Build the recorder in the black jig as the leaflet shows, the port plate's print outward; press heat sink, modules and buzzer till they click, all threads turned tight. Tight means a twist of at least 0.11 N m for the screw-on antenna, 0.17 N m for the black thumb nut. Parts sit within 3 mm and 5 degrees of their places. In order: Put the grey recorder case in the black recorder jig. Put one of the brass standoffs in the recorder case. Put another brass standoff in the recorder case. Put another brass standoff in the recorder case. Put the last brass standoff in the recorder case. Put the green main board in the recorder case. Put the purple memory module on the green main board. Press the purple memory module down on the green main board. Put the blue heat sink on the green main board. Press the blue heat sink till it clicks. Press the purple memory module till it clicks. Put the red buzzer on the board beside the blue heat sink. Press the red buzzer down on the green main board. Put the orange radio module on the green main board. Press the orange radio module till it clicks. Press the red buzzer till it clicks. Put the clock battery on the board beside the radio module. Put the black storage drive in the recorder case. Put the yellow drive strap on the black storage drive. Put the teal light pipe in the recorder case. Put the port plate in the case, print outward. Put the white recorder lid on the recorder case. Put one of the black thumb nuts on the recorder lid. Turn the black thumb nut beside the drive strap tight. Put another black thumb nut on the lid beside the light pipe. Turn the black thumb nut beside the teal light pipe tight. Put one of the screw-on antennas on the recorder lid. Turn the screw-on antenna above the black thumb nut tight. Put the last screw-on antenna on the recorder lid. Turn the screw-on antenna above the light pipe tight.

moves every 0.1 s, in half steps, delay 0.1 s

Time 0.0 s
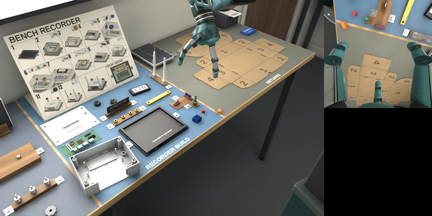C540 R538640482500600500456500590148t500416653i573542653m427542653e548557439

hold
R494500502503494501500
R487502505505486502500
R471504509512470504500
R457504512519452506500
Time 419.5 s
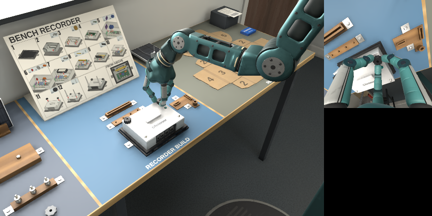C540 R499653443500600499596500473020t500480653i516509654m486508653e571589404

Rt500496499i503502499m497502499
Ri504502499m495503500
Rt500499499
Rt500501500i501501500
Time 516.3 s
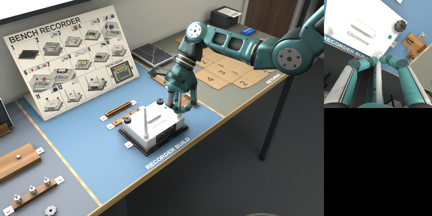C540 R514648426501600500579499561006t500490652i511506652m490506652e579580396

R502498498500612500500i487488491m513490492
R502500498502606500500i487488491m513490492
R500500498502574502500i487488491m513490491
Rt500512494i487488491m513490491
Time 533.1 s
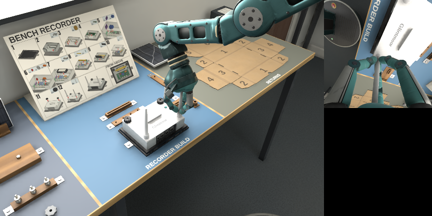C540 R515648426501600500450501587005t500488653i509505653m491505652e555563408

R498500496500618502500i486490491m514490490
R498500496500618502500i485490490m514490490
R498500496502620502500i485490490m514490490
R500500496502620502500i485490491m514490491
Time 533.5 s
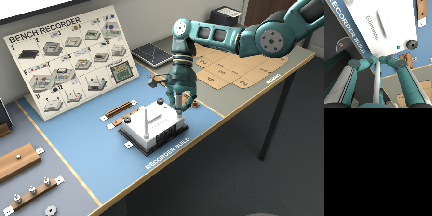C540 R515648426501600500529500596005t500489653i510506652m491505652e569574403

R500500496502618502500i485490491m514490491
R500500496502618502500i485490490m514490491
R500500496502616502500i485490490m514490491
R500500496502612502500i485489490m514491491
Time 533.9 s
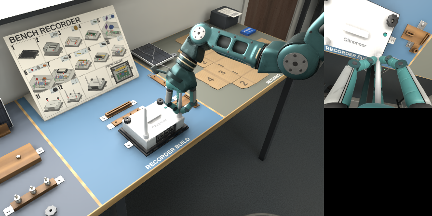C540 R515648426501600499590499543005t500489653i510506653m491505652e581582393

R500500496502604502500i485489490m513491491
R498500498502570502500i485489490m513491491
R498500498504532502500i485489490m513491491
Ri485489490m513491491
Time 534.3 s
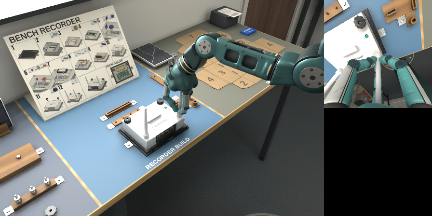C540 R515648426500600498597499476005t500488653i510506653m492505652e587585386

R500498496502500500500i485489490m513491491
Ri485489490m513491491
Ri485489490m513491491
R500500498t500511494i487491492m511492493
Rt500505498i494496497m505497497
Rt500499500i501500500m499500500
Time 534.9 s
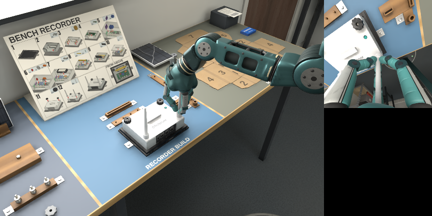C540 R515648426500600499596499473005t500488653i510506653m492505652e587585386

hold
Rt500499500i501501500m498501500
Rt500498500i501501500m498501500
Rt500496499i503502499m496502500
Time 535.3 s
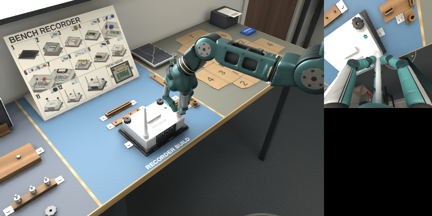C540 R514648426500600499596499473010t500486653i513507653m491505652e587585386

hold
Rt500498500
Ri501500500m498501500
R500498500500498500500t500501500i499500500
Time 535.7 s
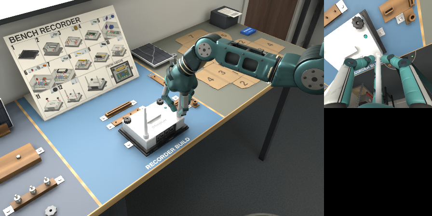C540 R515648425500600500596500473017t500482653i515509652m487508652e587585386

R500498500500468500500
R500498500500430500500
R500498502500402500500
R500498502498388500500
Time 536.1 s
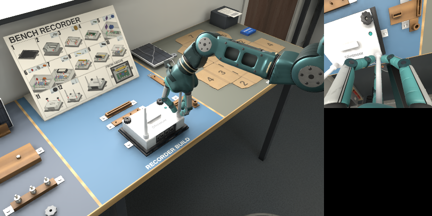C540 R515648425501600500600499504017t500483653i515508652m486508652e586584387

R498500502498384500500
R498500502498382502500
R498500502498382502500
R498498502500382500500
